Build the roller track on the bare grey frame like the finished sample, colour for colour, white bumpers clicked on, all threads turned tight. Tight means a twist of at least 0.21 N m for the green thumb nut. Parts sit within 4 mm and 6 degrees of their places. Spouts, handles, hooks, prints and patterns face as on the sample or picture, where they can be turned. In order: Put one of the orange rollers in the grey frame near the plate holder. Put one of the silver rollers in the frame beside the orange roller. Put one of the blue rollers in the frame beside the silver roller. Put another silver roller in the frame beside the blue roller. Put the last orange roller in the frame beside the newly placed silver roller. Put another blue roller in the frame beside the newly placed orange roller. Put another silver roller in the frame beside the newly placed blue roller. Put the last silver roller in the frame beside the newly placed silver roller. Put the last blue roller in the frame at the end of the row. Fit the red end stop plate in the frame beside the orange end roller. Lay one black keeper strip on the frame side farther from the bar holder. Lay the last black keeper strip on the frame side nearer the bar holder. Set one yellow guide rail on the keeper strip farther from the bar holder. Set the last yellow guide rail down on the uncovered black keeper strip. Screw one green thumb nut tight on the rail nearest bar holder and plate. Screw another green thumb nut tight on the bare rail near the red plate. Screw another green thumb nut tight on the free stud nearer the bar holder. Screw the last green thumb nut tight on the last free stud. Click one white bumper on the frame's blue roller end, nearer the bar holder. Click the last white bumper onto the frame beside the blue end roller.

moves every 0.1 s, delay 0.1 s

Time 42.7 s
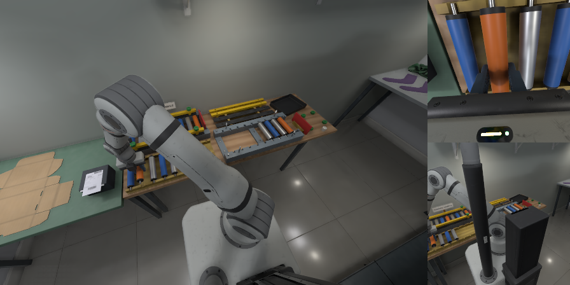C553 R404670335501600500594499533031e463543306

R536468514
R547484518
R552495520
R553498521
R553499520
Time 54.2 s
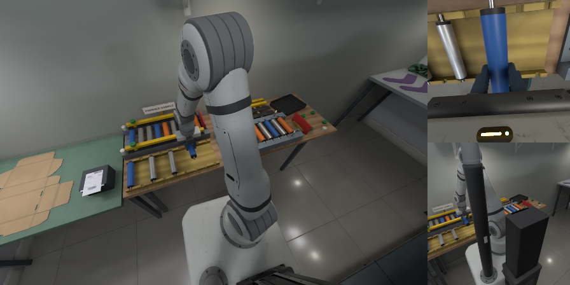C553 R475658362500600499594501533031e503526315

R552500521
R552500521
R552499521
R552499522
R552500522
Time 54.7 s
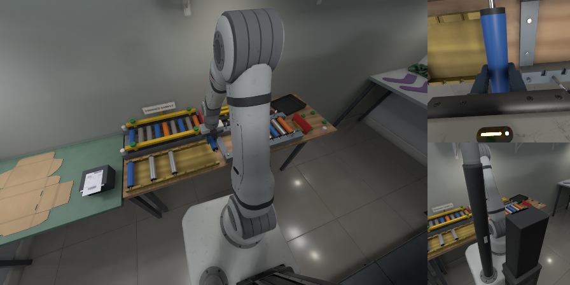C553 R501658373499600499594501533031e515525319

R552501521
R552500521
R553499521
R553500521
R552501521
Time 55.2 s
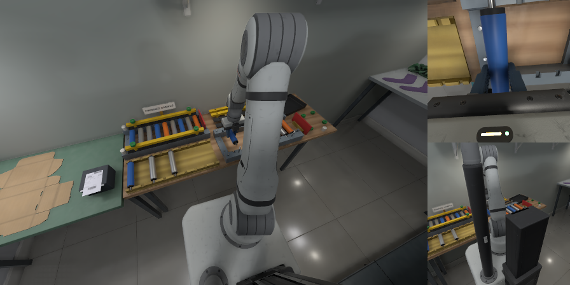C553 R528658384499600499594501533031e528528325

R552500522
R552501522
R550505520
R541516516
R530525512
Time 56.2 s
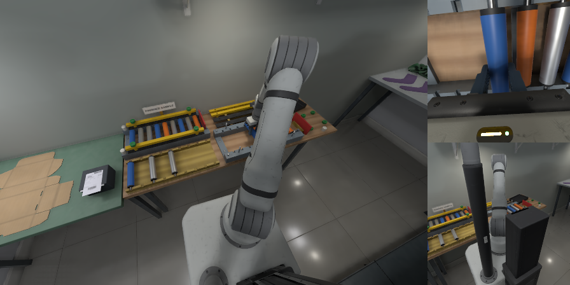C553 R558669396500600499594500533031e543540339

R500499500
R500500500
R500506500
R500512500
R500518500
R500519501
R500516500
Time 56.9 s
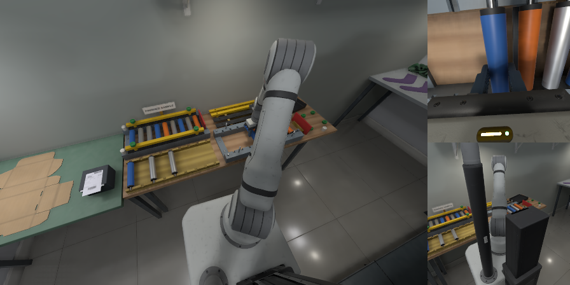C553 R558674396500600499594500533031e544542341

R500511500500500500511
hold
R500501500
hold
hold
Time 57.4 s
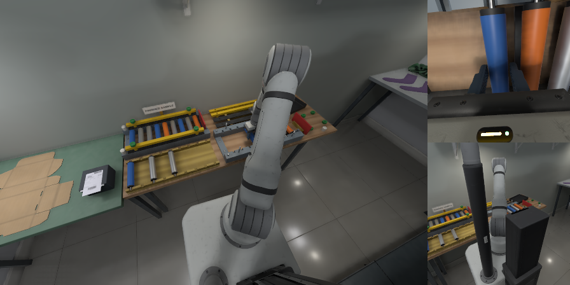C553 R558679397500600499594500533042e545545344

hold
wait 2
R500494500
R499485499
R497472498
R493463497500500500503
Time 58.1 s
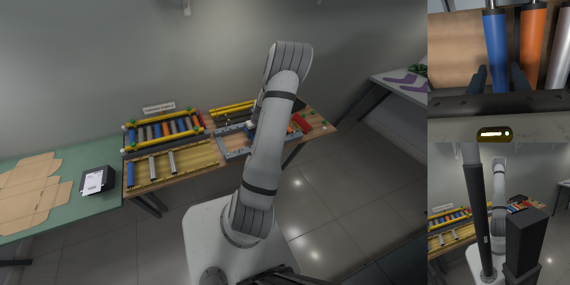C553 R558673396500600499594500533042e544542341

R478467491
R462479485
R451491481
R449497479
R448500478
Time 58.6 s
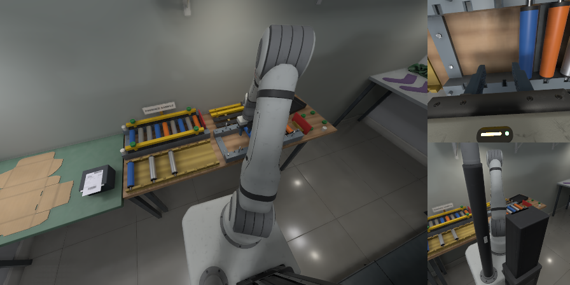C553 R539663388500600499594500533045e533532331

R448500479
R448500479
R449500479
R449500479
R448500480
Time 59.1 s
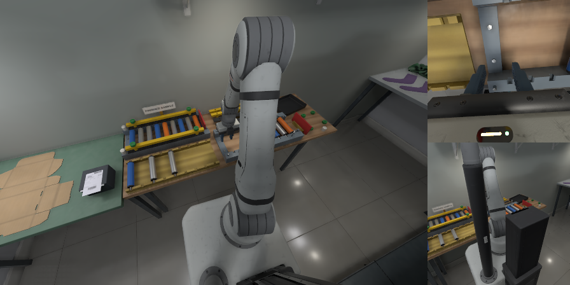C553 R514663378501600499595500533045e522529326

R448500479
R448499479
R448499479
R448500480
R448501480
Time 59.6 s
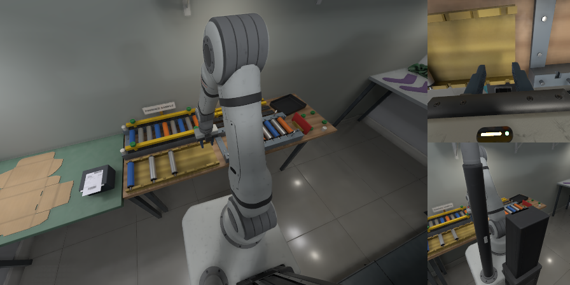C553 R485663366501600499595499533045e506527320

R448500479
R448500479
R448500479
R448501480
R449504481
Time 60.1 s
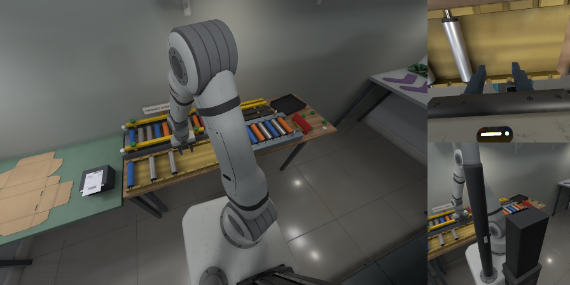C553 R458663355501600499594499533045e492529314

R456512482
R465519486
R478520492
R491517497
R498509500
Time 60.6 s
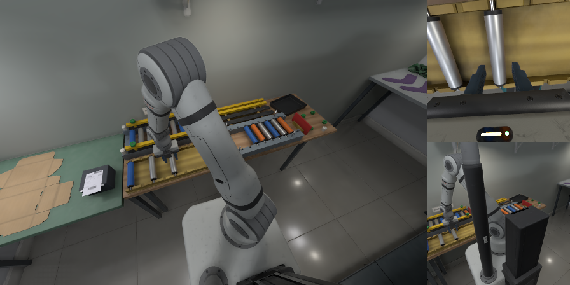C553 R443672348501600499595499533045e480535315

hold
R500500500
hold
hold
R500505500
R500511500
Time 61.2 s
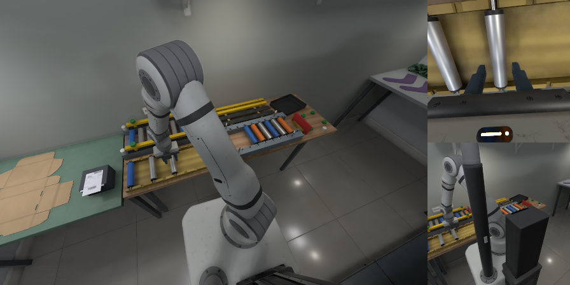C553 R442673349500600499594500533045e479536316

R500518500
R500521500
R501520500
R500515500501500500479
R500508500
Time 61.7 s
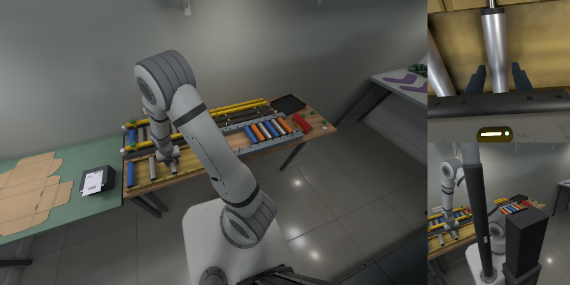C553 R442682349501600500595500533045e474542320

R500503499
hold
hold
R500500500
hold
R500500500500500500490
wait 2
R500494500
R500486500
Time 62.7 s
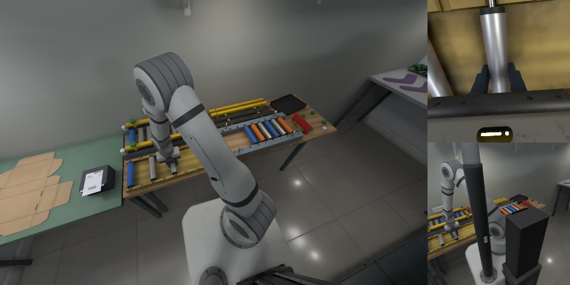C553 R442683348501600500595499533031e474542320

R500473500
R502461500
R508453503
R517453507
R531465513
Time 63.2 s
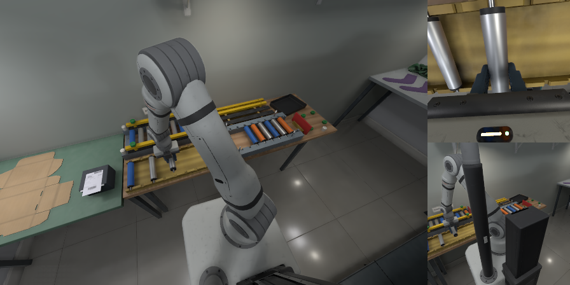C553 R445666349500600500594500533031e486531312

R542480517
R548492520
R550497521
R551500521
R552500521
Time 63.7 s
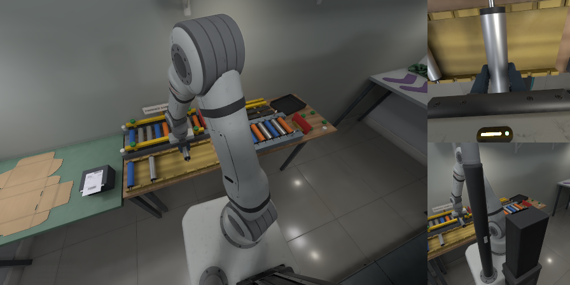C553 R467658359500600500594500533031e501526313

R551500521
R551500521
R551500521
R551500521
R551499521
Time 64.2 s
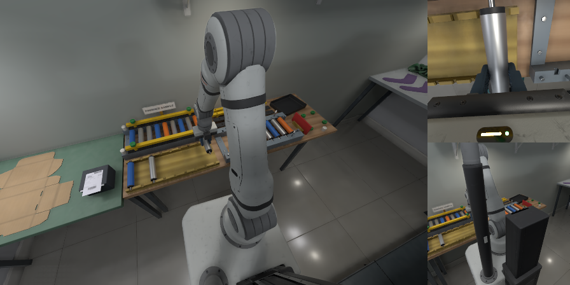C553 R494658370500600499594500533031e513525318

R551499521
R551500521
R551501522
R551500522
R551500521
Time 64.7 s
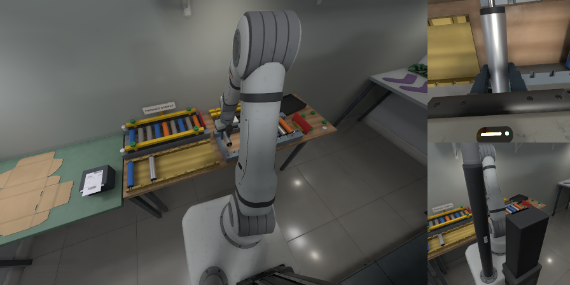C553 R520658381499600500594501533031e525527324

R551502521
R549505521
R540516517
R529526512
R515525507
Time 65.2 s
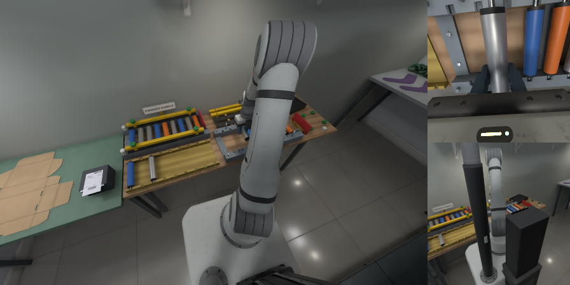C553 R543662391499600500594501533031e536534333

R505518503
R501508500500500500500
hold
hold
hold
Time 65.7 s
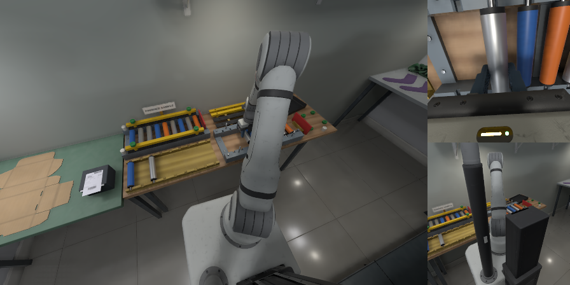C553 R546669392500600499594501533031e537537337

R499506500
R499513500
R500518501
R500518500
R500515500
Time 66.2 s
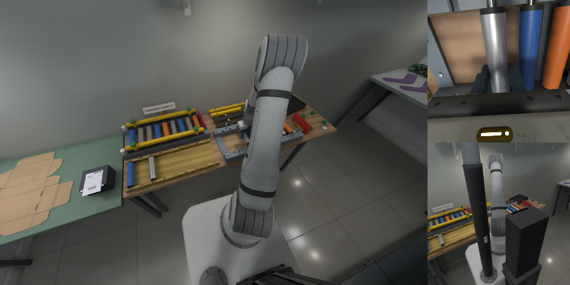C553 R546675392500600499594501533031e538541341

R500511499501500500511
R500505500
hold
R500500500
hold
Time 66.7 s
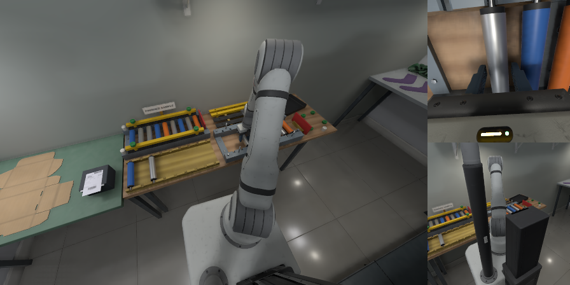C553 R546679392500600500594500533042e538542343

hold
hold
R500493500
R499485499
R497472498
R492463497500500500503
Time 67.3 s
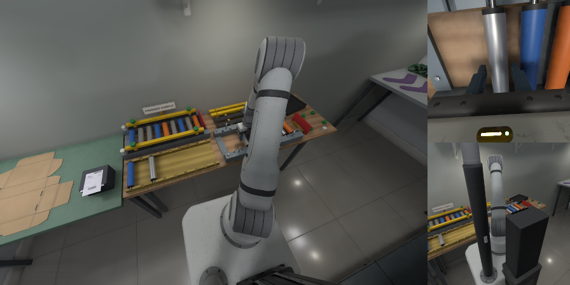C553 R545673392500600500594500533042e537539339

R477467491
R460479484
R450491480
R448497479
R447500479
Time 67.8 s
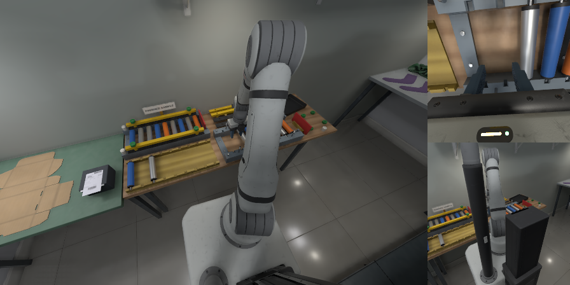C553 R526663384500600500595500533045e526530328

R447501479
R447500479
R448500479
R447500479
R447500479
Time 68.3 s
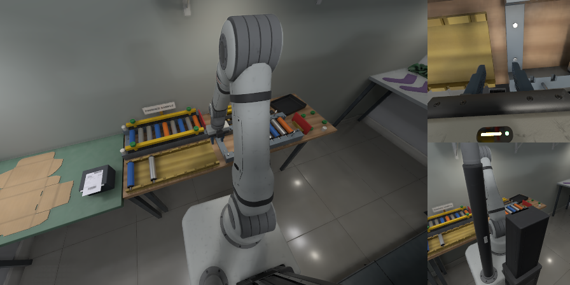C553 R498663372501600500595499533045e512528323

R447500479
R447500479
R447500479
R447500480
R447500480
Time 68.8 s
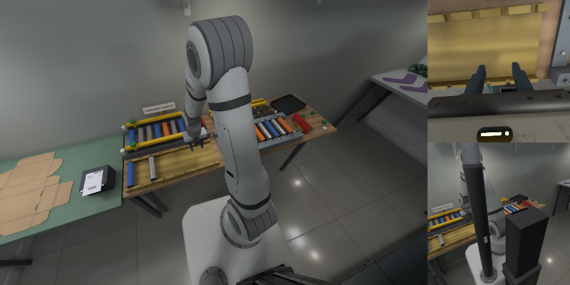C553 R471663361501600500594499533045e499528317

R447500479
R447500479499500500500
R447500480
R446500480
R446501479
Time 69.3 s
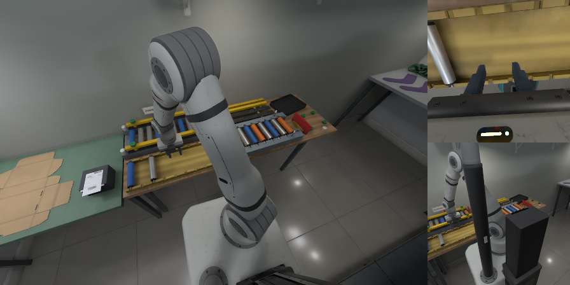C553 R446663351501600500595499533045e487530313

R447501479
R449504480
R455512482
R464519486
R478520492
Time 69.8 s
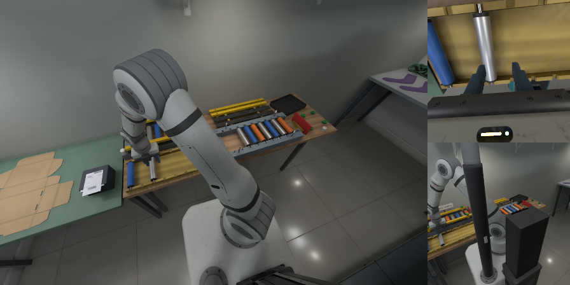C553 R419668340502600500594499533045e470539309

R491516497
R499509499
R500503500
hold
hold
R500505500
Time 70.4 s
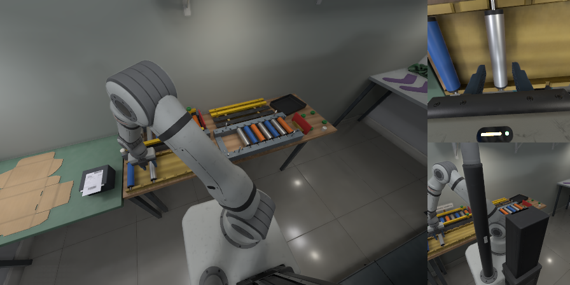C553 R417672339501600500595499533045e466542310

R500511500
R500518500
R500521500500500501500
R500520500
R500515500500500501479
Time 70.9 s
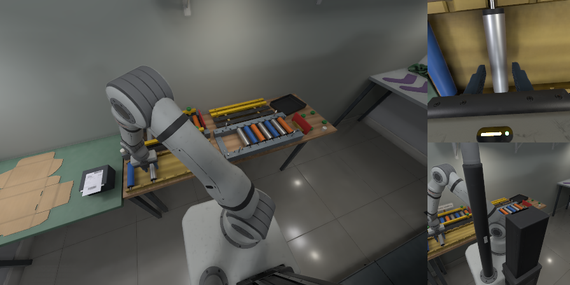C553 R417680339500600499594500533045e462547312

R500508500
R500503500500500500500
hold
hold
hold
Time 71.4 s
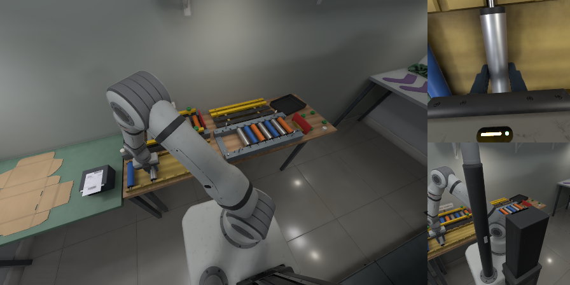C553 R416683339500600499594500533031e461548313

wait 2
R500494500500500500490
R500485500
R500471500
R502459500
R509453503
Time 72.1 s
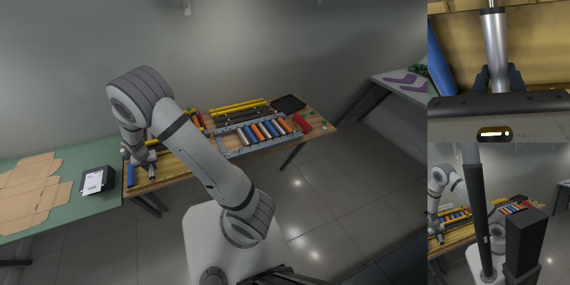C553 R417675339500600499594500533031e464545311

R519454508
R533466514
R544481518
R550493520
R551498521
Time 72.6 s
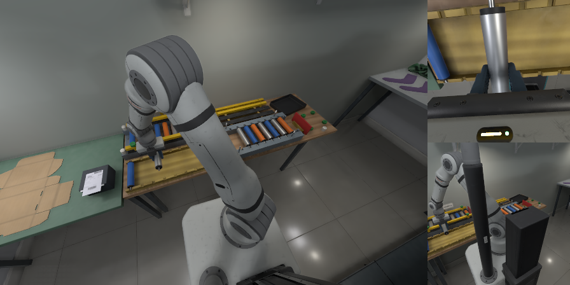C553 R435658347500600499594501533031e483531309

R552499521
R552499521
R552499520
R552500520
R552500521
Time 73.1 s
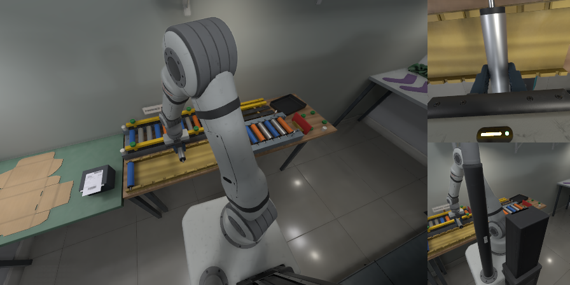C553 R462658357499600499594501533031e497527313

R552499522
R552499521
R551499521
R551500521
R552500521
